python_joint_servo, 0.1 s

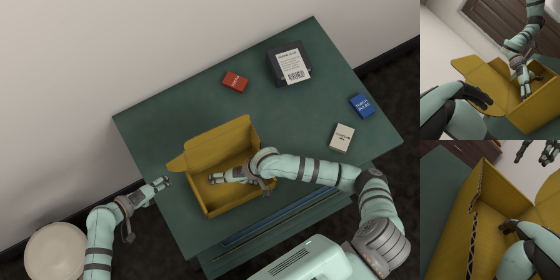R joints 31 37 -37 101 68 -68 10, 466 -111 777, 2 2 -100, 60 80 2, 81, tips 13 -32 88, 18 110 90, 3 112 90. L joints 53 48 -49 79 146 -58 -62, 535 96 904, 7 -52 -85, -10 85 -52, 66, tips 13 1 105, 18 -76 106, 4 -78 105. Torso joints 247. Base. Camera 37 166 2469, 33 -16 -93, -56 -82 -5
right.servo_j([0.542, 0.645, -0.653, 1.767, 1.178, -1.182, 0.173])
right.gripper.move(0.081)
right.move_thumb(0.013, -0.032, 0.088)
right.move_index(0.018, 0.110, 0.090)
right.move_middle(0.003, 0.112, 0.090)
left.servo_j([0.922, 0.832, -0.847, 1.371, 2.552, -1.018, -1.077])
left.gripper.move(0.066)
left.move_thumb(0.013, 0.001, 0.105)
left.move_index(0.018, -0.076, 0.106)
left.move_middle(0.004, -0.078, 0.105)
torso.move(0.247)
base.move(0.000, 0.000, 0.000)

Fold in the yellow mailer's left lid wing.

right.servo_j([0.530, 0.634, -0.658, 1.744, 1.165, -1.160, 0.155])
right.move_thumb(0.018, -0.028, 0.092)
right.move_middle(0.003, 0.102, 0.096)
left.servo_j([0.869, 0.722, -0.706, 1.238, 2.560, -1.089, -1.129])
left.gripper.move(0.049)
left.move_thumb(0.013, -0.010, 0.105)
left.move_index(0.018, -0.070, 0.105)
left.move_middle(0.004, -0.070, 0.105)
